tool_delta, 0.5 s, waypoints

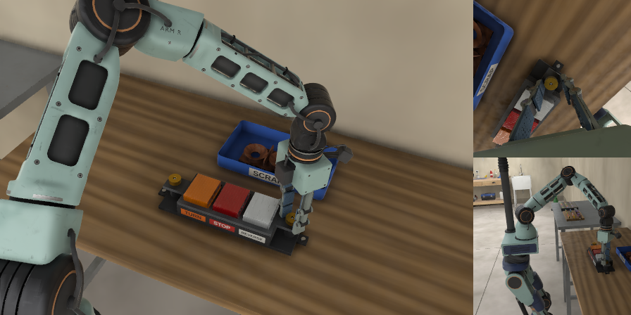R 147 729 605, 0 100 -1, 46 -1 -89, 38. Base. Camera 1660, 3 68 73, 100 -4 0

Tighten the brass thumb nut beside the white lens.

R496500444500500500540 B500500500
